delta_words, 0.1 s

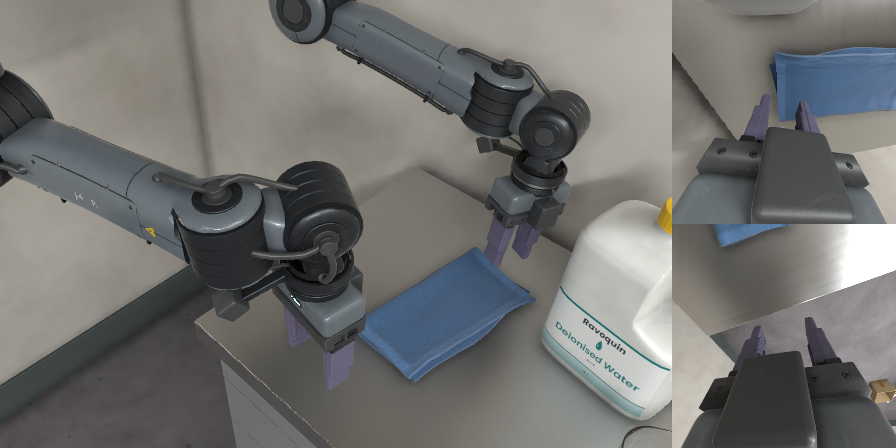R -9 573 409, 1 100 0, 60 0 -80, 58. L 258 637 637, -8 100 -5, -91 -9 -40, 38. Base. Camera 1521, 1 68 73, 100 -2 0

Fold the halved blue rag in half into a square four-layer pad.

R left 18 up 3 near 15 tipaway 0 L right 1 down 5 away 4 ccw 12 B500500500
